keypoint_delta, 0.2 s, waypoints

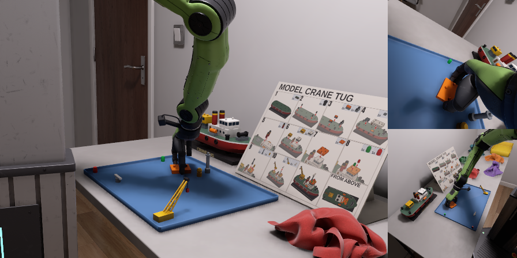R -31 379 1198, 0 100 0, -18 0 98, 51, tips 15 13 124, 24 79 125, 6 79 125, -10 41 64. Base. Camera 397, 1 22 98, 100 -2 0

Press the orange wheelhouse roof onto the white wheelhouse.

R501493501498499512503500483t502529494i498485497m500487497r500500497 B500500500
